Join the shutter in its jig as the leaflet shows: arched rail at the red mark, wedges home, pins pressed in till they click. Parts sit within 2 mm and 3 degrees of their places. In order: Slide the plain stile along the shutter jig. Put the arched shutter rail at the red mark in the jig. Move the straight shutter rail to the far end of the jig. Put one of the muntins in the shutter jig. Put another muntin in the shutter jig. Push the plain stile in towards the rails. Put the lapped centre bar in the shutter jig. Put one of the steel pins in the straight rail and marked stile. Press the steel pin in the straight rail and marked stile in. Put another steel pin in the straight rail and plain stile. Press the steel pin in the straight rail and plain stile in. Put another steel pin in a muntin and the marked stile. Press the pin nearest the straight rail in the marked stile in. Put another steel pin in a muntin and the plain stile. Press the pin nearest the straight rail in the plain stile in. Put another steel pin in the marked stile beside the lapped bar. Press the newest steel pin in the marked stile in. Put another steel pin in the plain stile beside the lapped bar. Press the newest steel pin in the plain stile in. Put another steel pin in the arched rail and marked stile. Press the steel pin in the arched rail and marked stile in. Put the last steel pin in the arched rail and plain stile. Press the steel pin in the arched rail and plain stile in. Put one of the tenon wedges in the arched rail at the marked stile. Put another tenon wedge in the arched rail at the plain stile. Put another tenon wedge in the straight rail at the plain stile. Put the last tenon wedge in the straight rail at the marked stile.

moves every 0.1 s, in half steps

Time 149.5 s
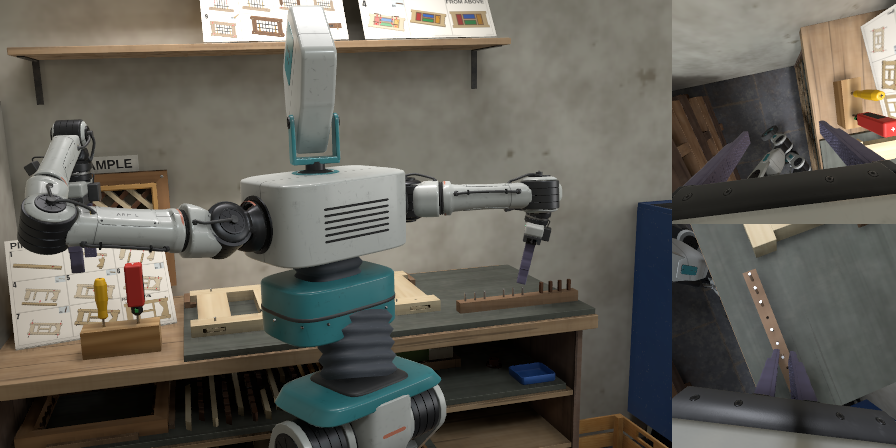C511 R626630707480598506530500596017e615556632 L365578591500600500483500599128e377544524

hold
hold
R500510500
R502520499
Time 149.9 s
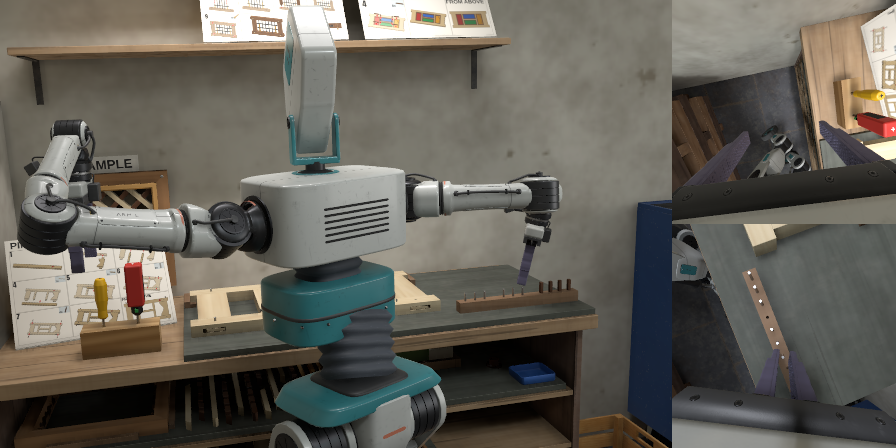C511 R626632707480598506530500596017e615556632 L365578591500600500483500599128e377544524

R502522499
R500518500
R500510500
hold
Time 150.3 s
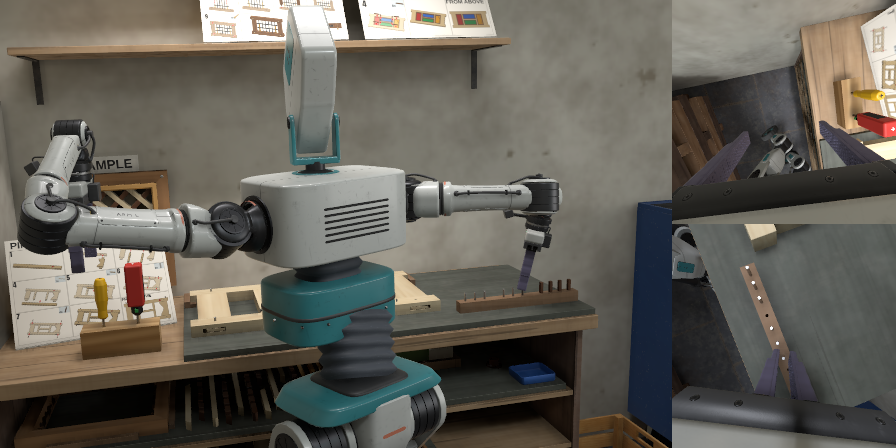C511 R626635707480598506530500596017e615558633 L365578591500600500483500599128e377544524

hold
R500500500500500500482
hold
hold
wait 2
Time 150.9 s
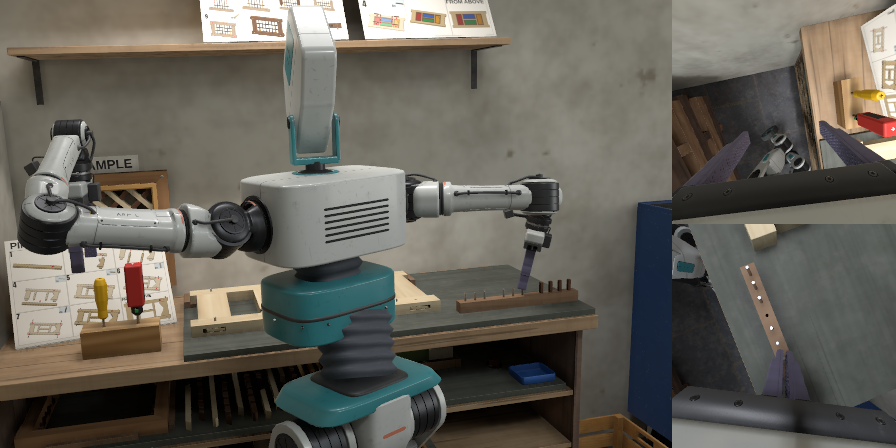C511 R626635707480598506530500596005e615558633 L365578591500600500483500599128e377544524

hold
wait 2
R500486500
R500472500
R498460500
